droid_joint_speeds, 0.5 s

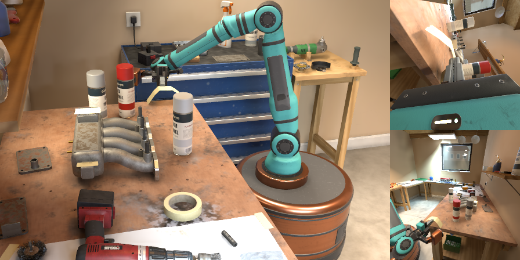R joints 21 8 116 79 103 -37, 652 2 944, 8 100 -3, -3 3 100, 0. Base. Camera 832 1807 1614, -16 -89 -44, -99 17 2

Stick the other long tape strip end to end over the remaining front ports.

[-0.11, -0.16, -0.08, 0.08, -0.14, 0.16, 1.00, 0.000, 0.000, 0.000]
